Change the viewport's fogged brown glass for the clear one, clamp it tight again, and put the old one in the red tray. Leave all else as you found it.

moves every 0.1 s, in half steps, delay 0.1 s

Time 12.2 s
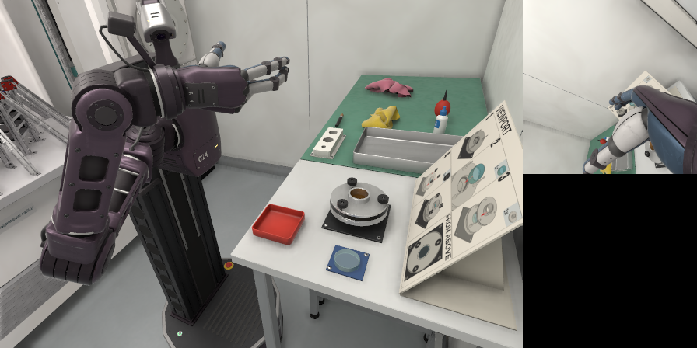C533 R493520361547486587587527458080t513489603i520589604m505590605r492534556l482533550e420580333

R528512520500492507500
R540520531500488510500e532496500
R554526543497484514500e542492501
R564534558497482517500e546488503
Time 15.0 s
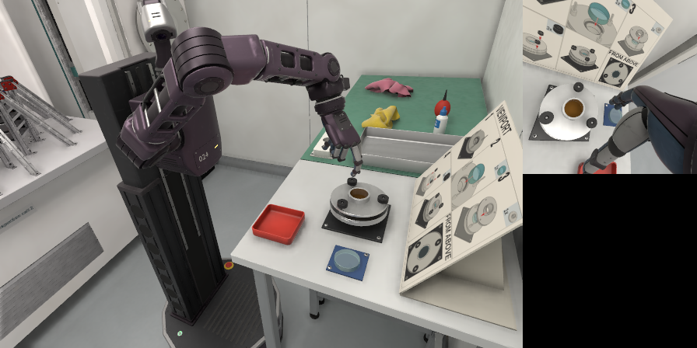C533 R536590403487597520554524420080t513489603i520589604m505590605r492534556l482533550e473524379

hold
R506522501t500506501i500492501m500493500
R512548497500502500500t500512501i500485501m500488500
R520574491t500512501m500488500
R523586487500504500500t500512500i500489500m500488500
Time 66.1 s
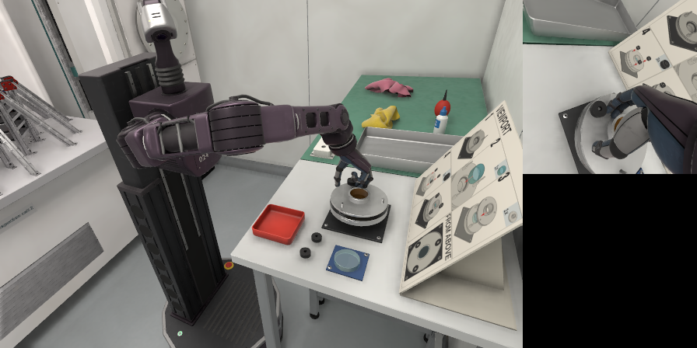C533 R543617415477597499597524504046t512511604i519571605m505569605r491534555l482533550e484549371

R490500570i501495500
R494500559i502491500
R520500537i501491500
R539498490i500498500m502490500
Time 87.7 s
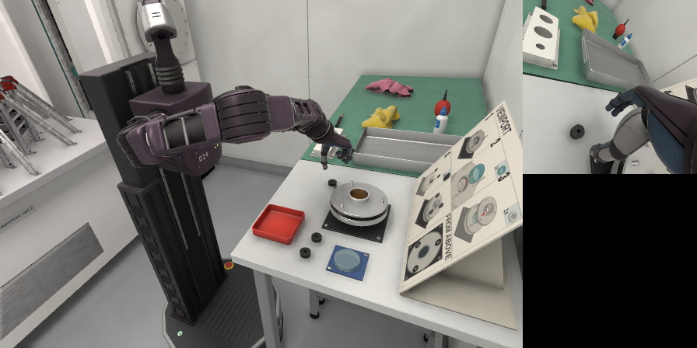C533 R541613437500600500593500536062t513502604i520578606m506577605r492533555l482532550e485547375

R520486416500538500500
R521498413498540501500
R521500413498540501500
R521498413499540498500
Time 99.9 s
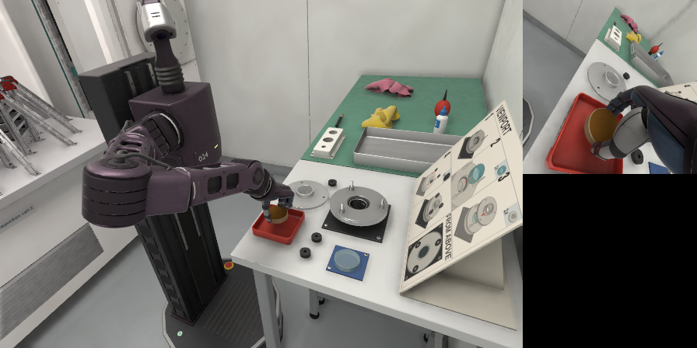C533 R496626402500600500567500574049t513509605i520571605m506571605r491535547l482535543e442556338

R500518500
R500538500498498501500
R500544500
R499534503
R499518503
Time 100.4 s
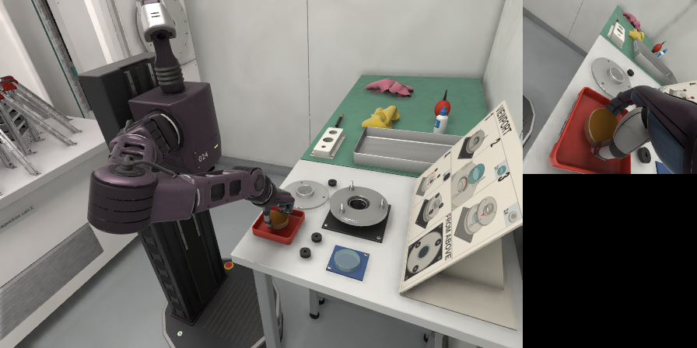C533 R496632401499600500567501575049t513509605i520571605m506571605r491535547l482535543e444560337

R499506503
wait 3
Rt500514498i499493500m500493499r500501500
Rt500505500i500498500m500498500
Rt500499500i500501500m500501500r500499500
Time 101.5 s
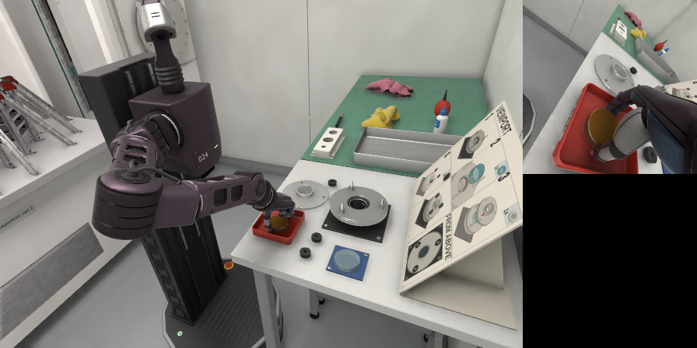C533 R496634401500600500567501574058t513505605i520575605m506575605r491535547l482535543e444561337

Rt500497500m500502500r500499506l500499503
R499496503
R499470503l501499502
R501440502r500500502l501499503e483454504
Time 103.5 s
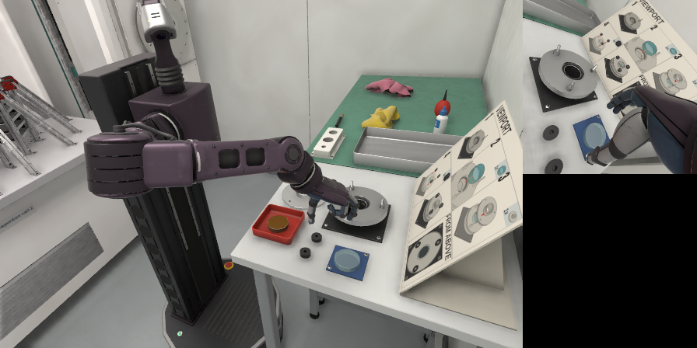C533 R528610372500600500600500504067t513499605i520579605m505580605r491533555l482533550e448548342

R529552475497522499500
R512556492
R500540500
R498518504
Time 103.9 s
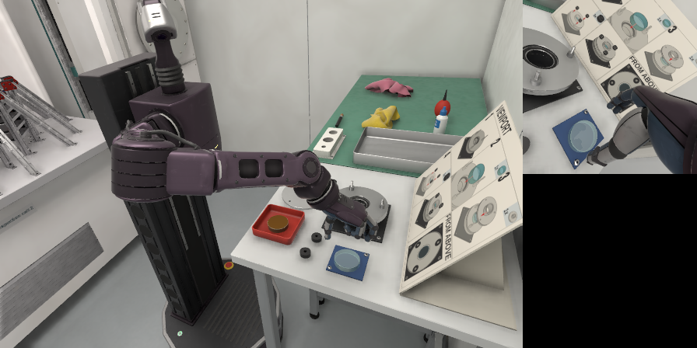C533 R533619367500600499600500491067t513499605i520579605m505580605r491533555l482533550e453552342

hold
hold
hold
R501520502502500499500e504506499
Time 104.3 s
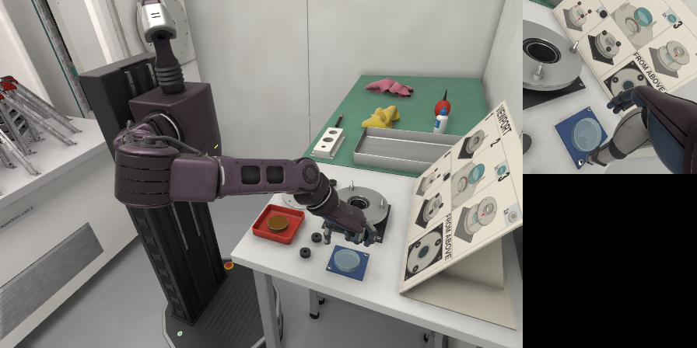C533 R533620368500600499600500491067t513499605i520579605m505580605r491533555l482533550e453553342

R501540502
R501552502
R501550502
R501542502
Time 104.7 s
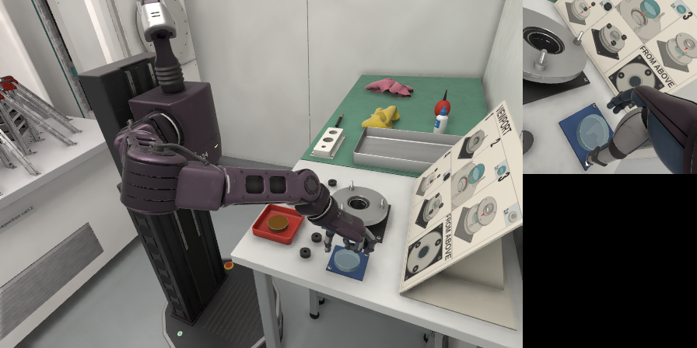C533 R533629367500600500600500491067t513499605i520579605m505580605r491533555l482533550e455557342

R499536503
R499522503500500500500
hold
hold
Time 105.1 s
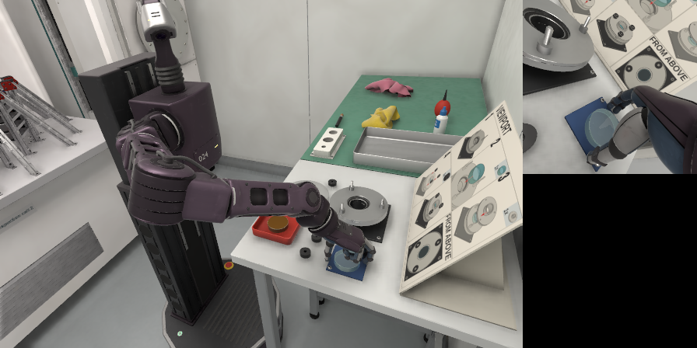C533 R533634367500600500600500491067t513499605i520579605m505580605r491533555l482533550e456560342

Rt500505500i500495500m500494500
Rt500511500i500489500m500488500
Ri500489500m500488500
Rt500509500i500496500m500495500
Rt500501500m500499500
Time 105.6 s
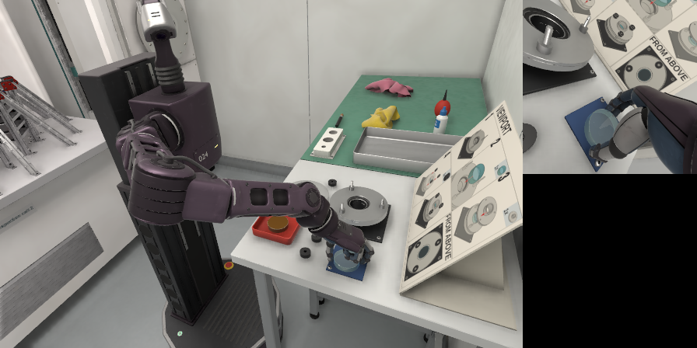C533 R533634367500600500600500491052t513506605i520571606m505571605r491533555l482533550e456560342

Rt500510500i500496500m500496499r500501499l500501499
Rt501518498i499491499m500491498r500500497l501500498
Rt501521497i499490499m500489498
Rt501522497i499489499m500488498r500500498l501500498
Ri499489499r500500498l501500498
Rr500500498
Rr500500498l500500498
hold
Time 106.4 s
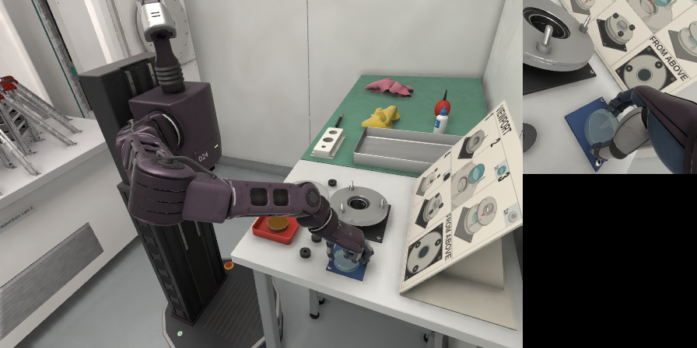C533 R533634367500600500600500491049t513508605i520570605m505570605r492533550l482533545e456560342

Rr500500498l500500498
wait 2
R499476503e491494497
R499452503r500501499l500501499e485486496
R501418504e479468497
R503402515
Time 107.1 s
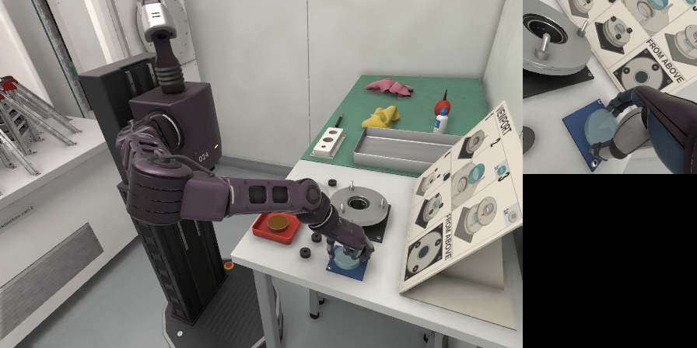C533 R533628367500600500600500491049t513508605i520570605m505570605r492534549l482533544e454558342

R515410543
R528434577r500501499l500501500
R541466603
R546486614e577478556
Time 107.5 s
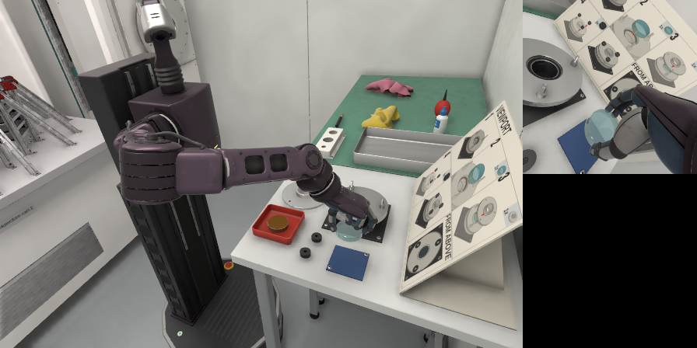C533 R537613377500600500600500491049t513508605i520570605m505570605r492535548l482534543e460550347

R547496618
R544500615
R537512601r499501499
R528526577
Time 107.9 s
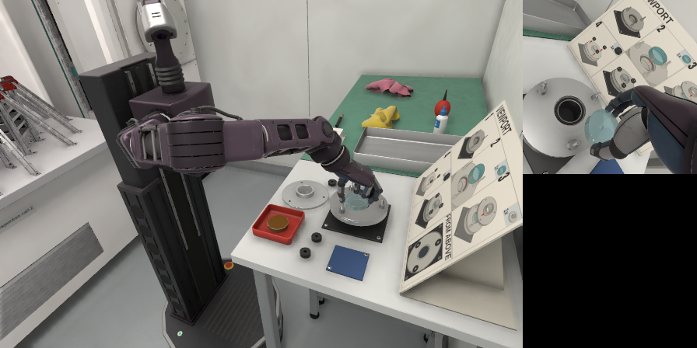C533 R546612398500600500600500491049t513508605i520570605m505570605r492535547l482535543e475549359

R516540545502500499500
R506544520
R499532506
hold
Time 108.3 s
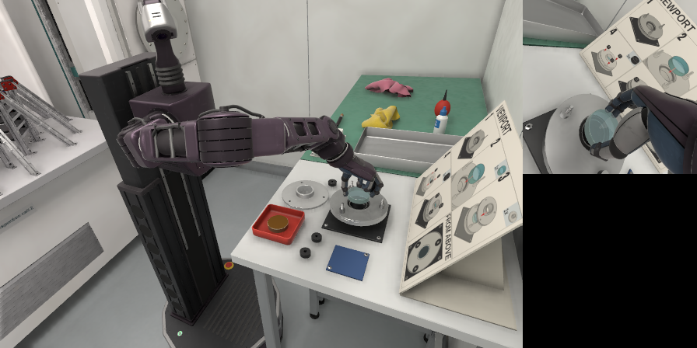C533 R549620406500600501600500491049t513508605i520570605m505570605r491536547l482535543e480554363

hold
hold
hold
R500502500
R500504500498500501500
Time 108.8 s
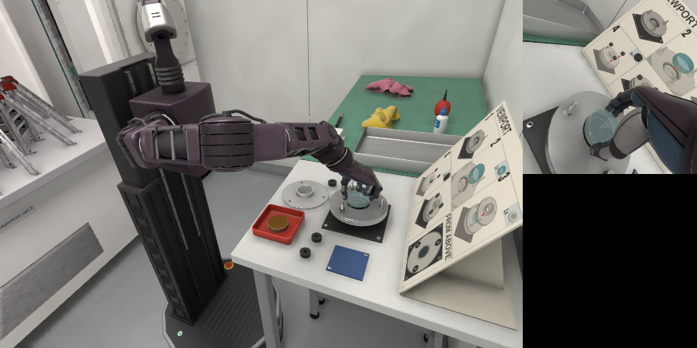C533 R549621406500600501600500491049t513508605i520570605m505570605r491536547l482535543e480554363

R501506502
R499506503
R499506503
R499506503
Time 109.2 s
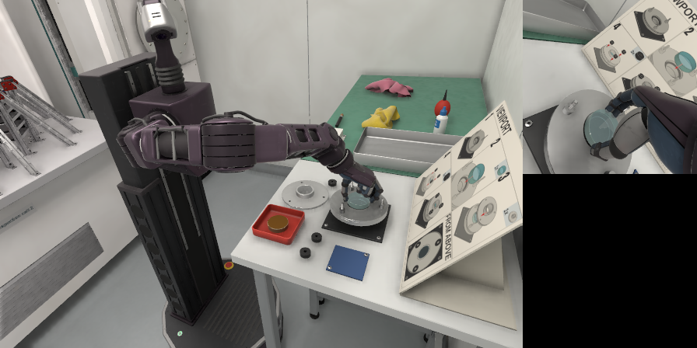C533 R549622406500600500600500491049t513508605i520570605m505570605r491536547l482535543e480555363

R499504503
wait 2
R498500504t501516498i499492499m500491498
Rt500505500i500497500m500497500
Rt500499500i500501500m500501500
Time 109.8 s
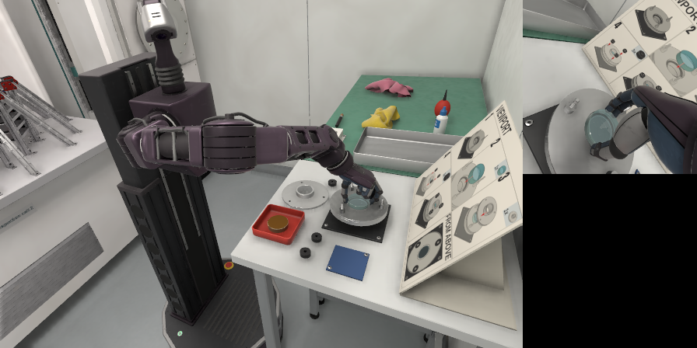C533 R549623406500600500600500491051t512506605i520571605m505571605r491536547l482535543e480555363

Rt500497500i500503500m500503500
Rt500495500i500505500m500505500
Rt500493500i500508500m500508500r500500503l500500501
Rt500495500i500506500m500506500r500499503l500498505
Rm500505500r500498506
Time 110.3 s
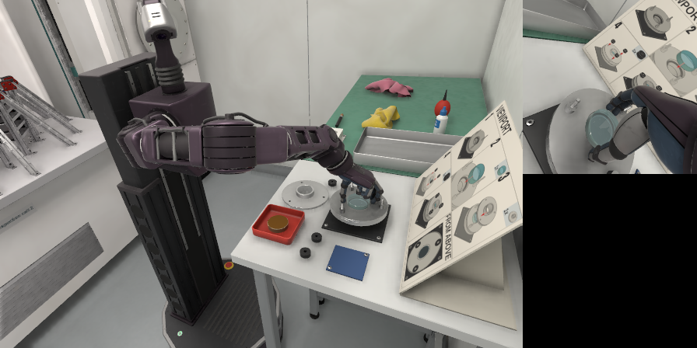C533 R549623406500600500600500491065t512500605i520578605m505578605r491535549l482534545e480555363

R498494501m500503500r500500504l500499502
R499470503m500501500r500500503l501500501
R493444507m500499500r500500502l501500501
R470440530r500500502l501499502e487452506
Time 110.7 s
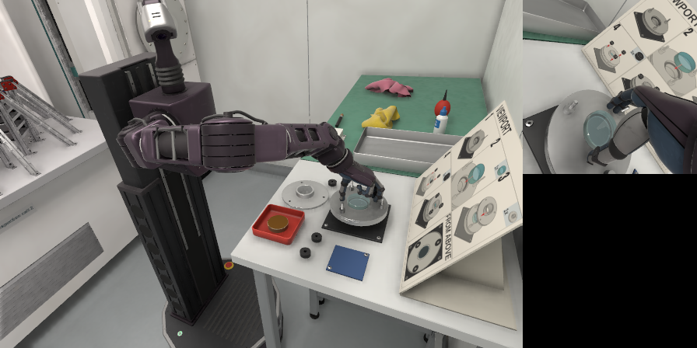C533 R549619406500600500600500491067t512499605i520579605m505580605r491535553l482533548e479552363

R444456553499502498500l500500501
R423478572r500500501l500500501
R416492579500504500500l500500501
R411500582
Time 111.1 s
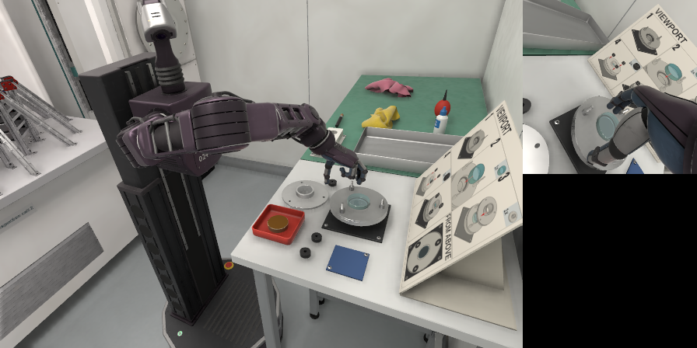C533 R536613417501600500599499490067t512499605i520579605m505579605r491534555l482533549e479546366

R411502582r500499501
R413512578499502503500e525486548
R425522571e529482560
R450540548e527488557
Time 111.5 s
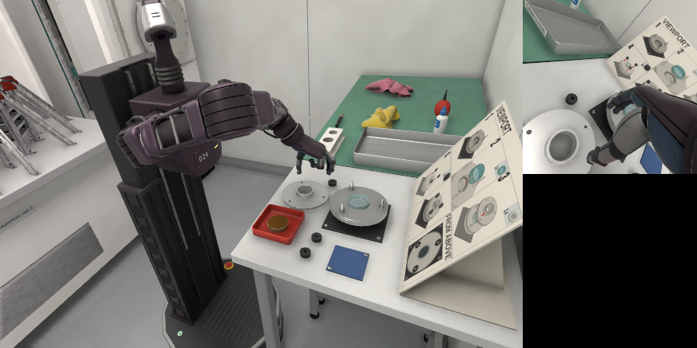C533 R520615432500600500599500488067t512499605i520579605m505579605r491534556l482532550e483542374

R479550522e522508536
R493538504
R498518501
hold
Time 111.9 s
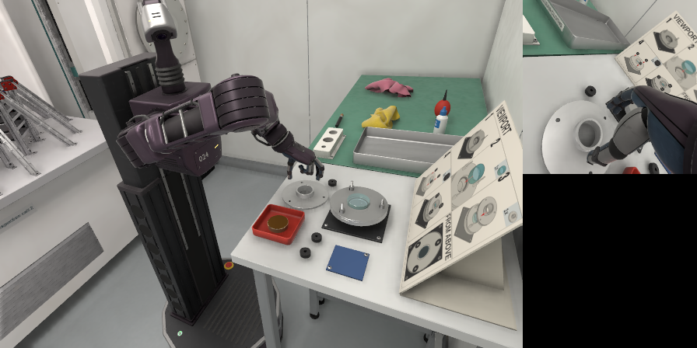C533 R517622434500600500599500488067t512499605i520579605m505579605r491534556l482532550e486544379

hold
hold
R501518502500502500500
R500538500
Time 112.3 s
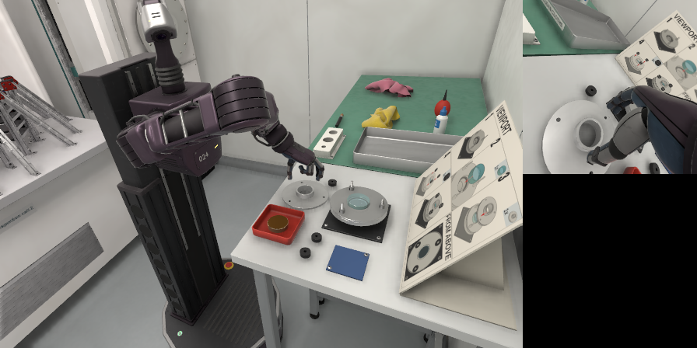C533 R517622434500600500599500488067t512499605i520579605m505579605r491534556l482532550e486544379

R500548500
R501546502501500497500
R499540503
R498534501
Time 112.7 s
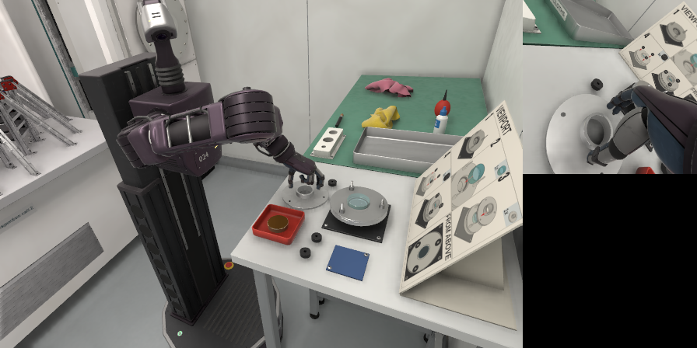C533 R518631434500600500599500487067t512499605i520579605m505579605r491533556l482532550e489552380

R498520501
hold
hold
R499500503t500505500i500494500m500494500
Rt500511500i500488500m500488500
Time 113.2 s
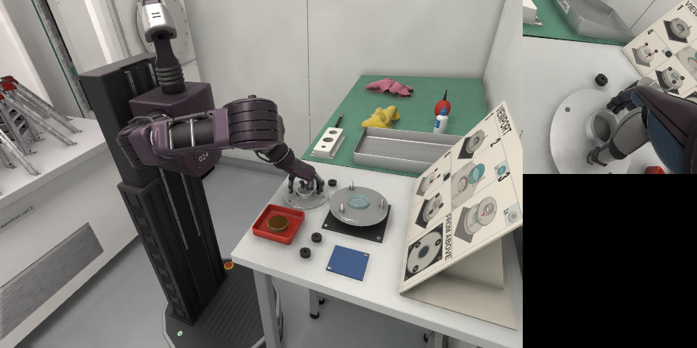C533 R518634434501600500599499487066t512499605i520579605m505579605r491533556l482532550e490554380

Rt500511500i500488500m500488500
Rt500510500i500494500m500493500
Rt500502500i500499500m500499500
Rt501514499i499493500m500494499r500500498l501501498
Rt502526496i499487499m500488497
Rt502529494i498485498m500486496r500500497
Rt502530493i498483497m500484496l501500498
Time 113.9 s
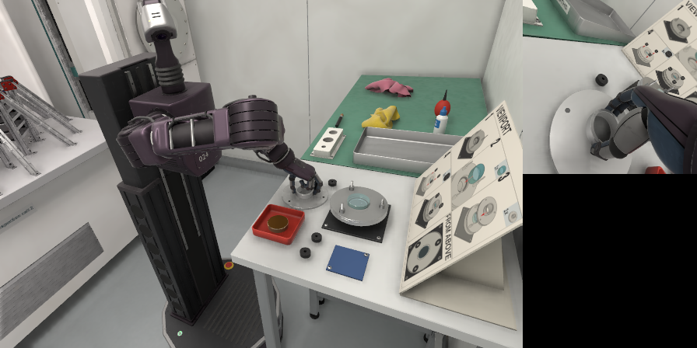C533 R518634434501600500599499487046t513510605i520568606m505568605r491534553l482533548e490554380

Rt502530493m500483496r500500498
Rr500500498l500500498
Rr500500498l500500498
hold
Rr500500498l500500498
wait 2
R498480501r500501498l500501499
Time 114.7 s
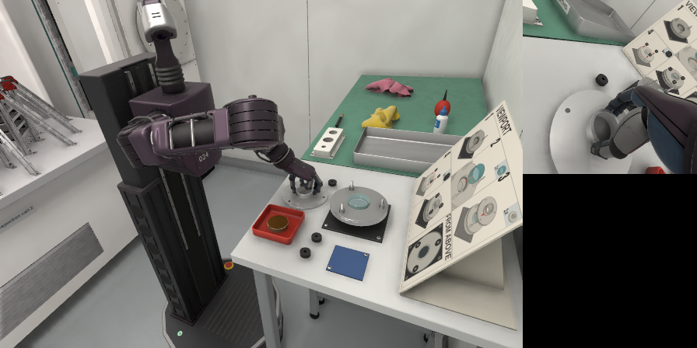C533 R518634434501600500599499487046t513509605i520568605m505568605r492533549l482533544e490554380

R498458501
R501428502
R502412499
R515404487
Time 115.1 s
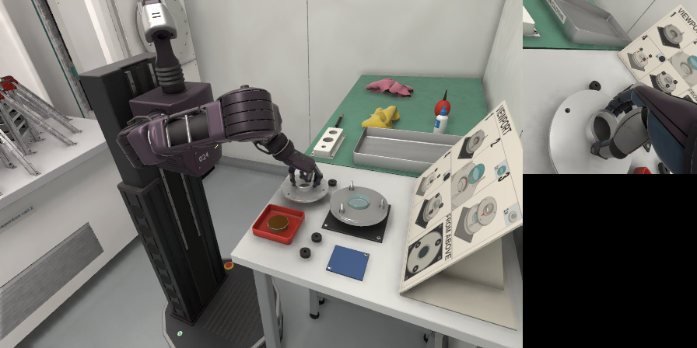C533 R518623434501600500599499487046t513509605i520568605m505568605r492534548l482534543e487546378

R531414471
R557442452e462466465
R573474436
R583494427
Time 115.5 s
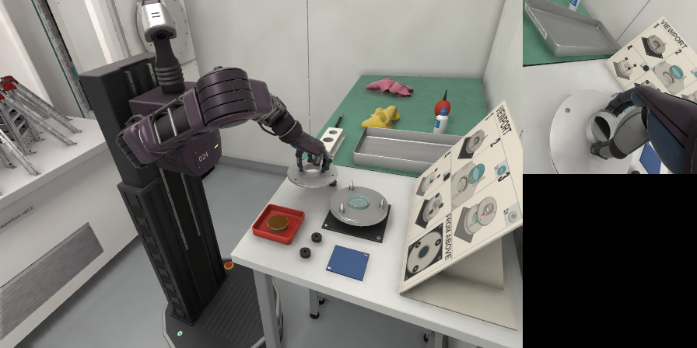C533 R527611426501600500599499487046t513509605i520568605m505568605r492534548l482534543e479538372

R584500424
R582500425
R577500428
R564504442
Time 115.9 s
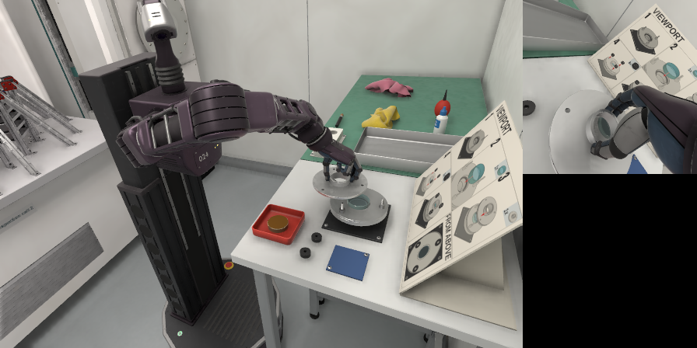C533 R543612411500600500599500487046t513509605i520568605m505568605r492534548l482534543e478543366

R547508459
R526506478
hold
hold
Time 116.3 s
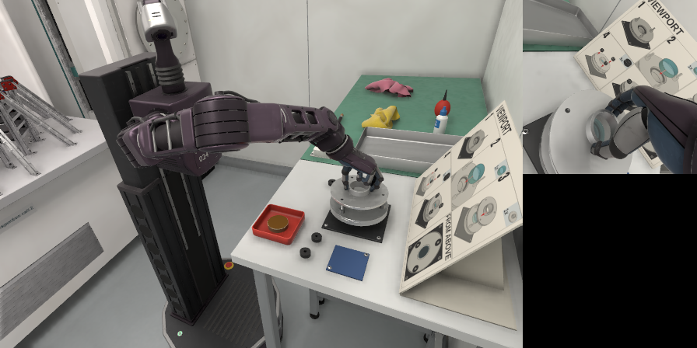C533 R549613405500600500599500487046t513509605i520568605m505568605r492534548l482534543e478546365

R498498504
hold
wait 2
R499498506
hold
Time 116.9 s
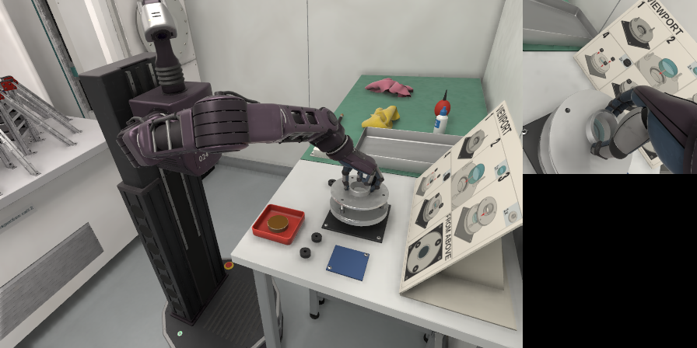C533 R549613405501600500599499487046t513509605i520568605m505568605r492534548l482534543e478546365

hold
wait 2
R499498503498498501500
R499500503498496501500
R499504503
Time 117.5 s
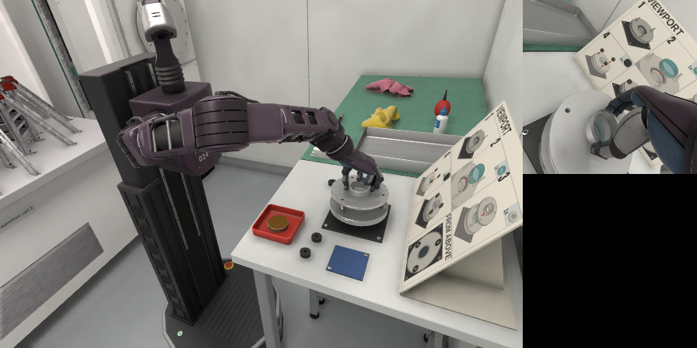C533 R549613406500600500599500488046t513509605i520568605m505568605r492534548l482534543e479546365

R498506504
R498508504
R498508504
R499510503
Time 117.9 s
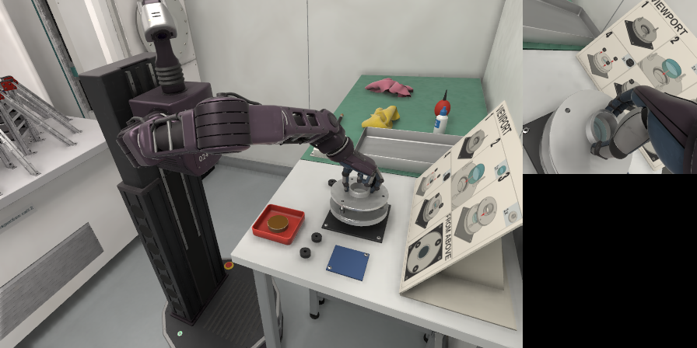C533 R549615406500600500599500489046t513509605i520568605m505568605r492534548l482534543e479547365

R499510503
R498512504
R497512502
R498510504
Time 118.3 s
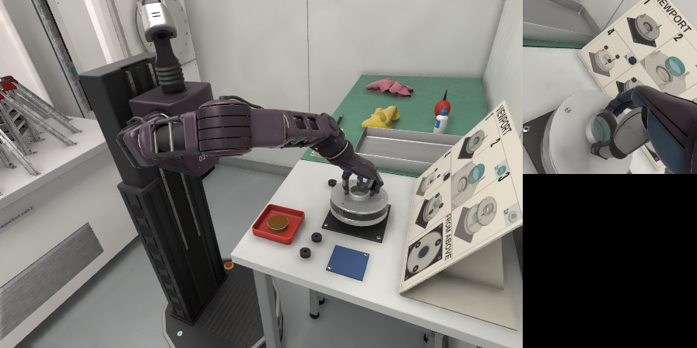C533 R549617406500600500599500489046t513509605i520568605m505568605r492534548l482534543e480549365

R499508503
hold
hold
hold
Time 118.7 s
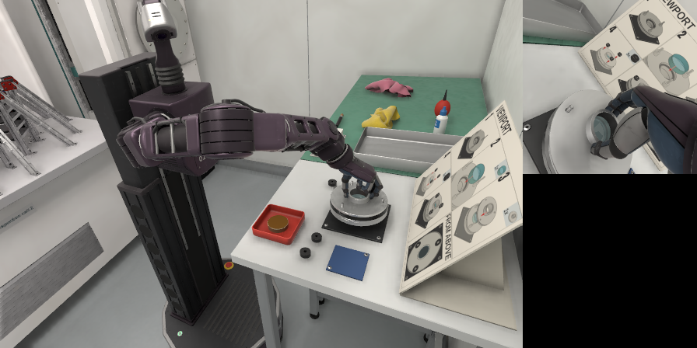C533 R549619406500600500599500489046t513509605i520568605m505568605r492534548l482534543e480550365

R498500504t500516498i500492499m500492498
Rt500501500i500500501m500499500
Rt500498500i500502500m500502500
Rt500496500i499504500m500504500
R498500501t500490499i499510499m500510499r500500502l500500501
R498500501i500511499m500511499l500500503
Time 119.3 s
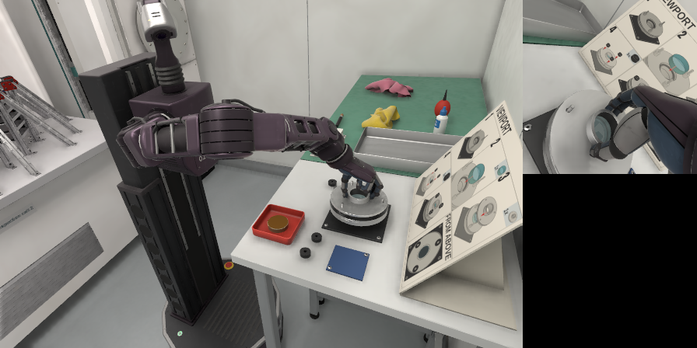C533 R549619406500600500599500489056t513504605i520573606m505573605r492534548l482534543e480550365

Rt500495500i500506500m500507500r500500504l500499502e499494503
Rm500502500l501499505
R497484502500502500500t500514500i500487500m500488500r500500505l501499505
R492456498500504500500t500512500i500488500m500488500
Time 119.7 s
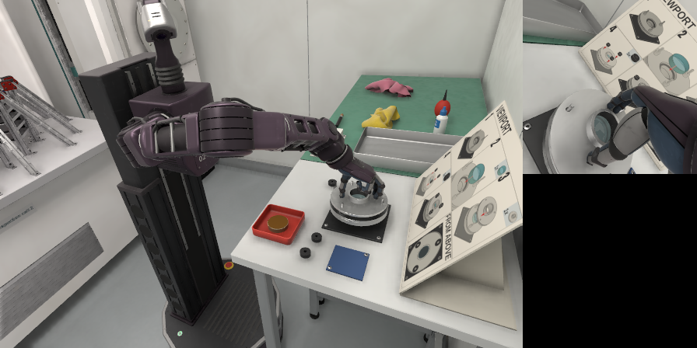C533 R549619406500600500599500489063t513501605i520577606m505577605r492534553l482533548e480549365

R478446489500514500500t500511500i500489500m500488500
R459462475500526500500t500503500i500502500m500495500
R443486469500536500500t500504500m500496500
R436496463500542500500t500506499i500496499l500500499
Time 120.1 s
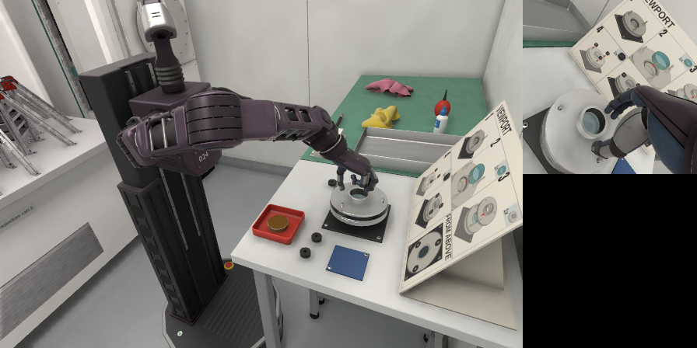C533 R542612401500600500597500474044t513511605i520571606m505566605r492534555l482533550e475543362

R435500462498542501500t500503500i500495500
R435500462498542501500
R435500462498542501500t500506499i500498500m500496499e473482485
R435500462498542501500t500499500m500500501e473480489
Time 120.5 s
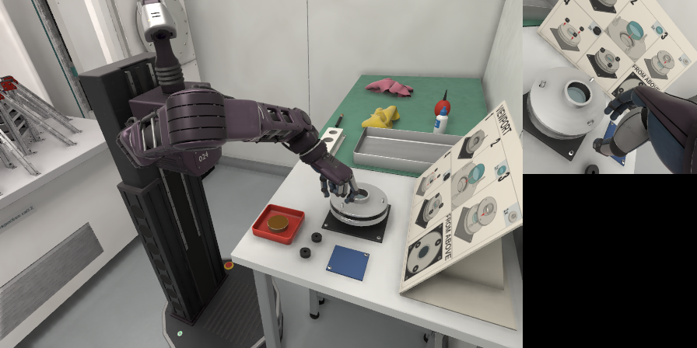C533 R530612394501600500586499449036t513516604i520566605m505564605r492534555l482533550e469540359

R439512464499540503500m500501500l500500501e478472500
R443534466499536503500e491486501
R458552478498526501500
R476562490498514501500
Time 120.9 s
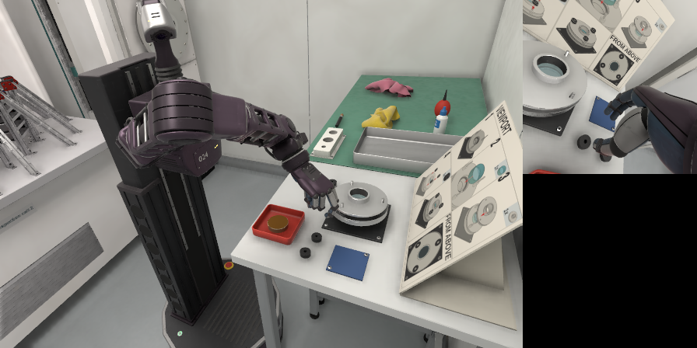C533 R520617387500600500572500431038t512514604i520565605m505565605r492534555l482533550e467538358

R492552498
hold
R499508503500500500500
hold
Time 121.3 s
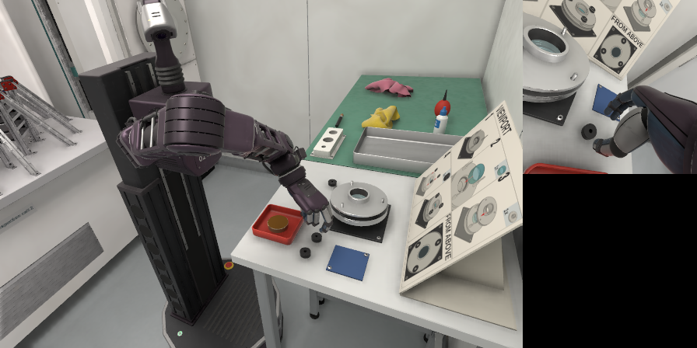C533 R519623387499600499571500429038t512514604i520565605m505565605r492534555l482533550e469542358

hold
R504526502
R505550504502500499500
R505562504
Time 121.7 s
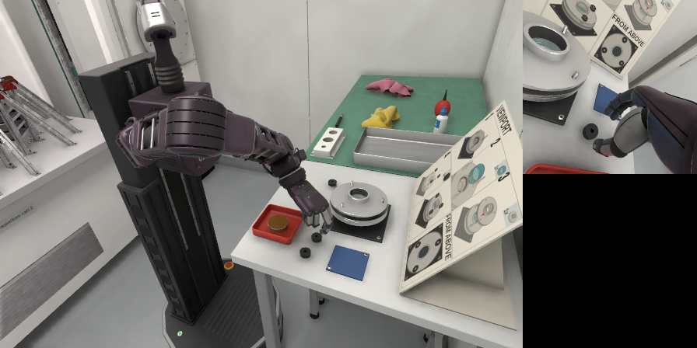C533 R519628387500600500570500429038t512514604i520565605m505565605r492534555l482533550e471546358

R502552503
R499532503
hold
hold
